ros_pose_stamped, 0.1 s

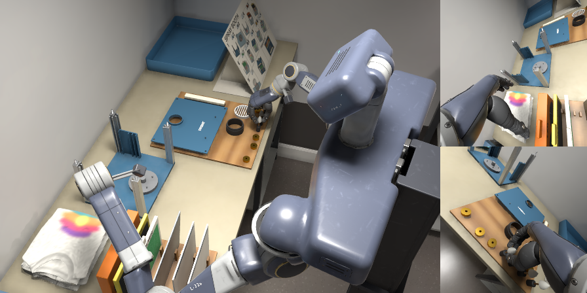R 444 -492 873, 0 0 -100, 89 45 0, 11, tips 15 31 124, 23 56 125, 6 57 125, -10 40 59, -21 40 54. L 571 187 1082, 0 0 -100, -77 63 0, 96, tips 15 12 123, 21 -106 124, 4 -106 125, -13 -107 122, -28 -104 102. Base. Camera -48 700 2055, 34 -61 -72, -88 -48 0
right_pose: {position: {x: 0.4438, y: -0.4919, z: 0.8729}, orientation: {x: -0.522, y: -0.853, z: -0.002, w: 0.002}}
right_gripper: {position: 0.0109}
right_thumb: {thumb_x: 0.0153, thumb_y: 0.0305, thumb_z: 0.1244}
right_index: {index_x: 0.0233, index_y: 0.0557, index_z: 0.1249}
right_middle: {middle_x: 0.0065, middle_y: 0.0571, middle_z: 0.1251}
right_ring: {ring_x: -0.0099, ring_y: 0.0398, ring_z: 0.0594}
right_little: {little_x: -0.0209, little_y: 0.0402, little_z: 0.0539}
left_pose: {position: {x: 0.5711, y: 0.1875, z: 1.0819}, orientation: {x: 0.427, y: -0.904, z: -0.001, w: 0.002}}
left_gripper: {position: 0.0960}
left_thumb: {thumb_x: 0.0150, thumb_y: 0.0120, thumb_z: 0.1231}
left_index: {index_x: 0.0211, index_y: -0.1056, index_z: 0.1242}
left_middle: {middle_x: 0.0040, middle_y: -0.1062, middle_z: 0.1253}
left_ring: {ring_x: -0.0126, ring_y: -0.1069, ring_z: 0.1215}
left_little: {little_x: -0.0281, little_y: -0.1044, little_z: 0.1022}
base: {forward: 0.0000, left: 0.0000, turn_left: 0.000}

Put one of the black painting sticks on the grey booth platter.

right_pose: {position: {x: 0.4439, y: -0.4908, z: 0.8920}, orientation: {x: -0.522, y: -0.853, z: -0.001, w: 0.002}}
right_gripper: {position: 0.0000}
right_thumb: {thumb_x: 0.0155, thumb_y: 0.0383, thumb_z: 0.1222}
right_index: {index_x: 0.0226, index_y: 0.0519, index_z: 0.1235}
right_middle: {middle_x: 0.0063, middle_y: 0.0520, middle_z: 0.1226}
right_ring: {ring_x: -0.0099, ring_y: 0.0408, ring_z: 0.0575}
right_little: {little_x: -0.0210, little_y: 0.0406, little_z: 0.0526}
left_pose: {position: {x: 0.5710, y: 0.1877, z: 1.0819}, orientation: {x: 0.427, y: -0.904, z: 0.000, w: 0.002}}
